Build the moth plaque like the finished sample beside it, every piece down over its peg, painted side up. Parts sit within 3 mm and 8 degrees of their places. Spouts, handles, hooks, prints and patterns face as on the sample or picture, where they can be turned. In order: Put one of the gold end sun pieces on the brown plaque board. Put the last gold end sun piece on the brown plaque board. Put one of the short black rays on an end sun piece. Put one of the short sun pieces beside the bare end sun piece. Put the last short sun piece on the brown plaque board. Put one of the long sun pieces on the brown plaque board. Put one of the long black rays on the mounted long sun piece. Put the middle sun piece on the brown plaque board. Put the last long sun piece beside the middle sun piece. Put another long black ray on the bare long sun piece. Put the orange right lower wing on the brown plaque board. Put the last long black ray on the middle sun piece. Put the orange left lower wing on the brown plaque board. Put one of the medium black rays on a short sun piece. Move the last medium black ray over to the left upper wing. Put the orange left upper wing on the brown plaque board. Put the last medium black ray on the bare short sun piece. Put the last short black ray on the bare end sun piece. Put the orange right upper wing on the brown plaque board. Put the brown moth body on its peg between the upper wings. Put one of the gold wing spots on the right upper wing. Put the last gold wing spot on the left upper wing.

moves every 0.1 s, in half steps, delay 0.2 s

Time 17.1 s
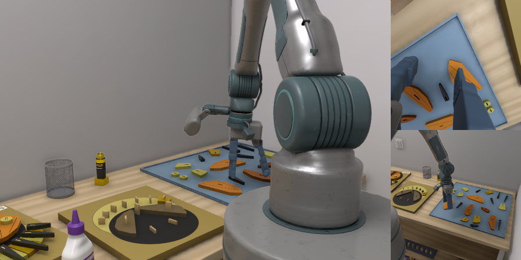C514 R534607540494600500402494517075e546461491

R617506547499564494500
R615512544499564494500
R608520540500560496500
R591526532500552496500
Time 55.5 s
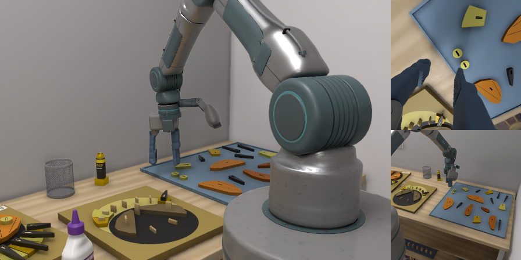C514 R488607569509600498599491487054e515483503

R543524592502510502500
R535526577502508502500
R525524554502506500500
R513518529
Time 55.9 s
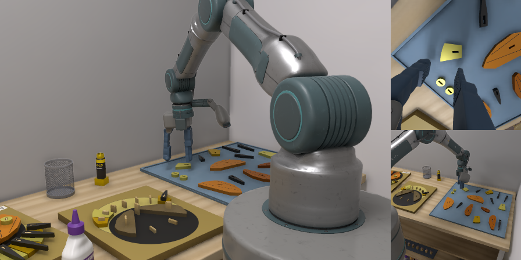C514 R496612588508600497598492480054e520497513

R505510512
hold
R500498498502500500500
R500498496
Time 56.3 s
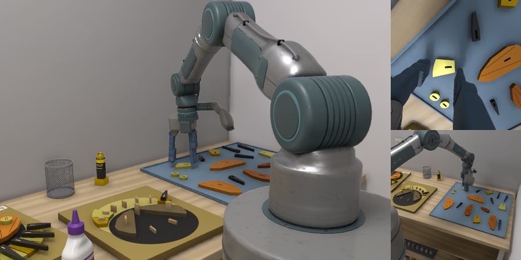C514 R498615592508600497597491479054e521503515

hold
hold
R500500498500502500500
R502504498
R502512498
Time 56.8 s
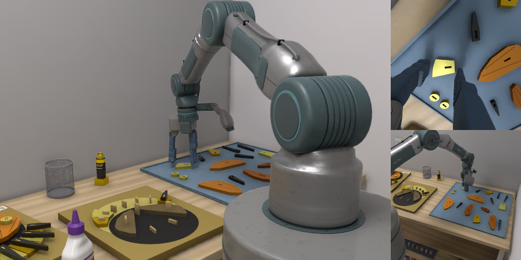C514 R498615592508600498597492478054e521502515

R502516498
R500514498
R500508498
hold
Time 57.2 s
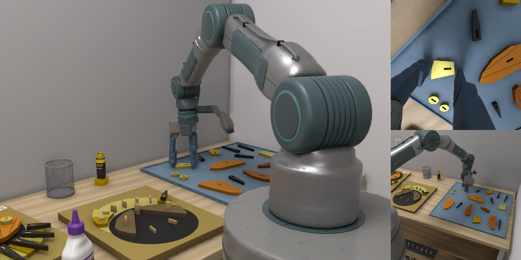C514 R498618592508600498597491478054e520505516

R500498496500500500487
hold
R500498498
hold
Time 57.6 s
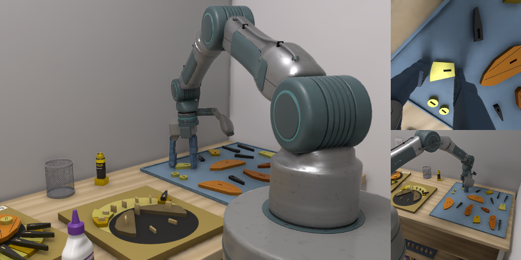C514 R498619592508600498597491478054e520505516

hold
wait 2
R502498498500500500490
hold
hold
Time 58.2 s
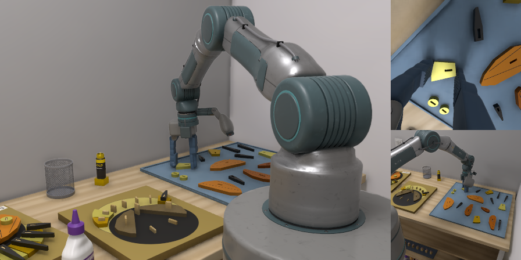C514 R498619592508600497597491478048e520505516

hold
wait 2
R499494492500502500500
R497486484500506500500
R491476463500518500500
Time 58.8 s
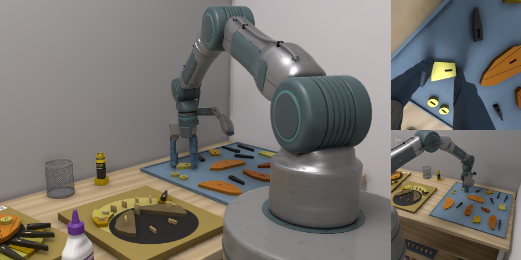C514 R498618592508600497597491477048e520505516

R482466439500528500500
R476460412500542500500
R470456394500552500500
R465458381498558500500
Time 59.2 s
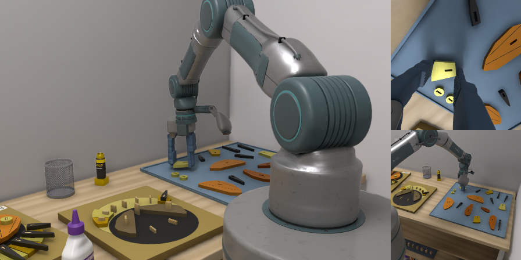C514 R495612579507600497589492456048e519494511

R462464377496560500500
R460474377496560500500
R461482379498560500500
R461490379498560500500
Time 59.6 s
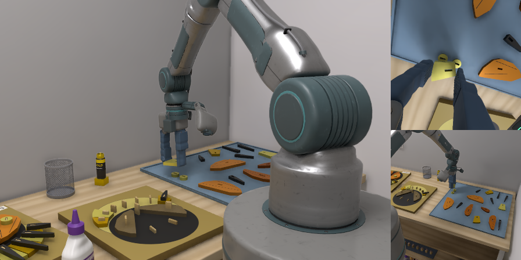C514 R488607558506600494568492427048e516478499

R461496381498562500500
R461498383496562502500
R459498383496560502500
R459500385498558502500
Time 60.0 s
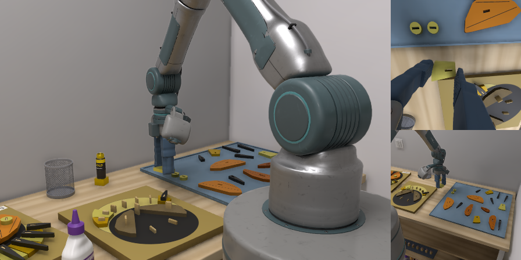C514 R479605532502600492526492404048e512468488

R462502391498556500500
R468508411498550500500
R476512432498538502500
R486516457498524502500
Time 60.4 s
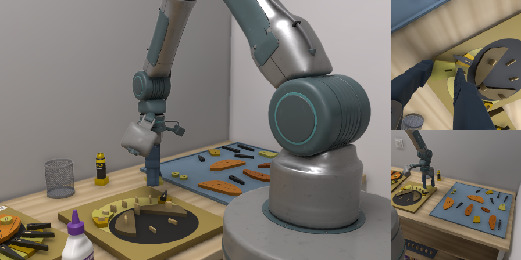C514 R473606514500600492493492401048e508463478

R494512476498512502500
hold
R500500498
hold
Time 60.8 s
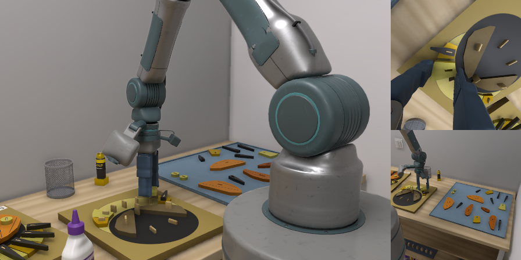C514 R470609508498600491482491402048e506464477

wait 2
R502500500
R502502500
R502502500
R502502500
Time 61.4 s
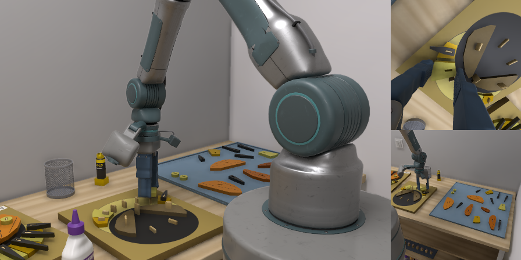C514 R470610508498600491482491402048e505464477

hold
R502502498
hold
R502502498
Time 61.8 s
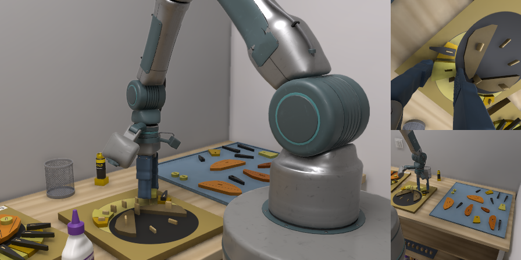C514 R470610508498600491482491402048e505465477

R502504498
R502508498
R502510498
R502510498
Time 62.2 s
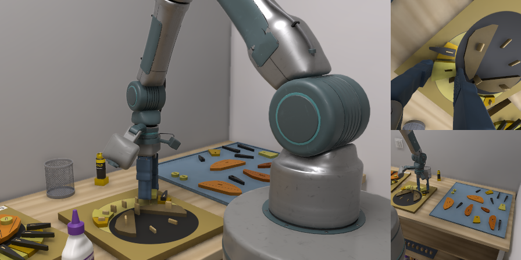C514 R470611508498600491482491402048e505465478

R502508498
R502508498
R502508498
R502506498
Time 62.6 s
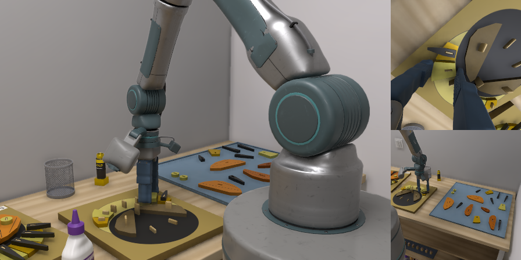C514 R470613508498600491482491402048e504466479

R502504498
R502500498
hold
hold
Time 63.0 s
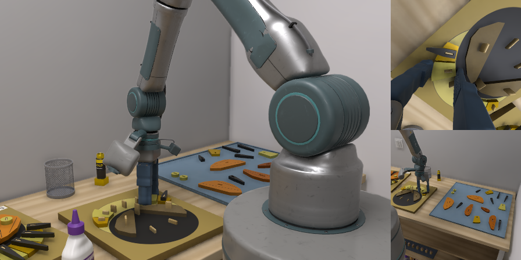C514 R470615508498600492482491402048e503467479

R502500498500500500510
R502500498500500500504
hold
hold
R502496500
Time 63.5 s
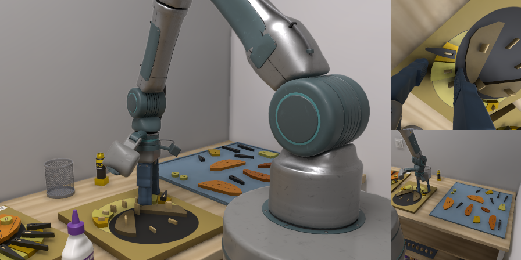C514 R470615508498600492482491402053e503467479

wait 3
R502494498
R502490498
R504482500
R506476501500502500500
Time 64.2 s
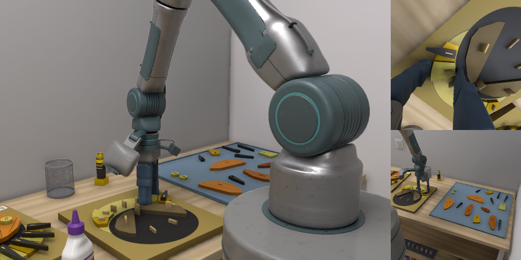C514 R470614508498600491482491402052e504467479

R515470509500508500500
R530468517500514500500
R549472530500524500500
R568480540498532500500
